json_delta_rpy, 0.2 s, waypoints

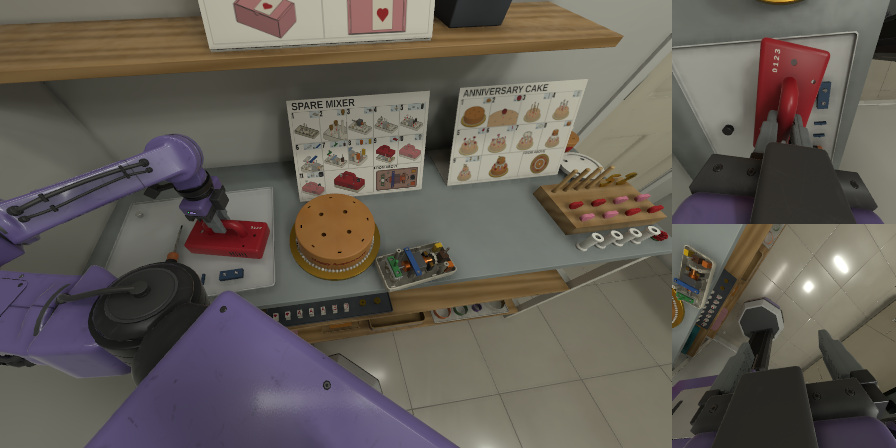R 341 -319 375, 0 0 -100, 0 -100 0, 94. L 261 464 127, 0 0 -100, -90 -44 0, 21. Base. Head 31 55. Camera 112 38 625, 49 29 -82, 52 -86 0

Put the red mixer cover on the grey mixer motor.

{"right": {"position": {"x": 0.1, "y": -0.9, "z": -0.4}}, "left": {"position": {"x": 14.3, "y": -30.5, "z": 51.7}, "rotation": {"roll": 0.2, "pitch": 0.1, "yaw": -0.5}, "grip": 0.00}, "head": {"pan": -0.1, "tilt": 0.0}}
